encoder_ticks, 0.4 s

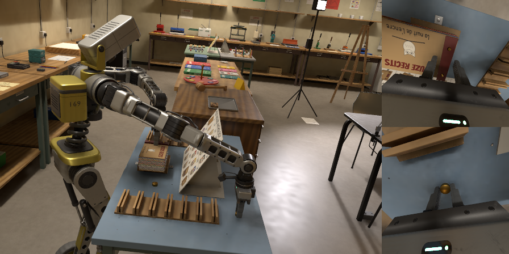R joints 68 71 -97 35 -70 68 -1, 354 -683 16, 0 0 -100, 62 78 0, 24. L joints 90 -14 -99 87 -90 81 63, 297 -152 112, 0 0 -100, 62 78 0, 40. Torso joints 436. Base. Camera -490 -1386 742, 59 73 -35, 80 -59 10
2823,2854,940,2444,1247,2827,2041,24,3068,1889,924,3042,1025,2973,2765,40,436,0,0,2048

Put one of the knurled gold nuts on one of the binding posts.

2868,2897,938,2516,1206,2849,2078,0,3088,1899,946,3057,1042,2990,2771,40,436,0,0,2048
